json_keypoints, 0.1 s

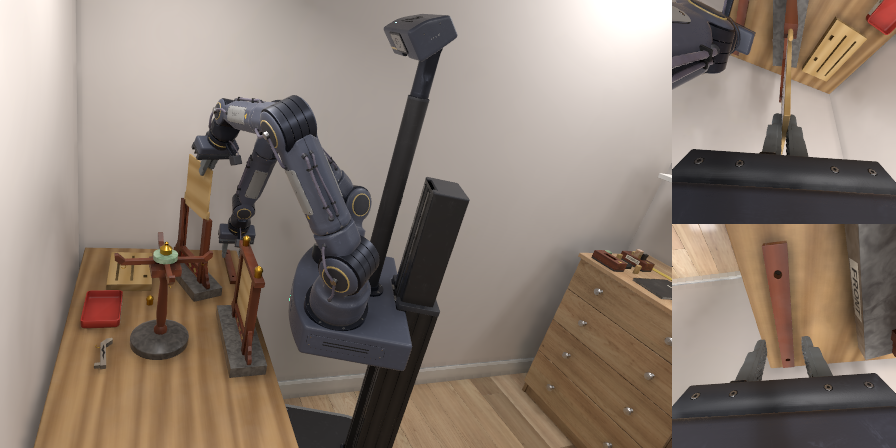R 401 -254 60, 12 -32 -94, 94 35 0, 44. L 488 -134 373, 33 -38 -86, 75 66 0, 5. Base. Camera 169 1124 817, -6 -92 -39, -98 -2 20
{"right": {"points": [386.5, -215.7, 172.9, 371.0, -264.9, 60.1, 430.5, -242.9, 60.1]}, "left": {"points": [447.9, -88.4, 476.4, 497.3, -125.3, 372.7, 478.4, -141.9, 372.6]}, "base": [0.0, 0.0, 0.000]}

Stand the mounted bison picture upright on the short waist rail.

{"left": {"points": [447.8, -88.4, 460.9, 497.7, -125.1, 357.3, 478.1, -142.3, 357.2]}, "base": [-0.1, 0.0, 0.000]}
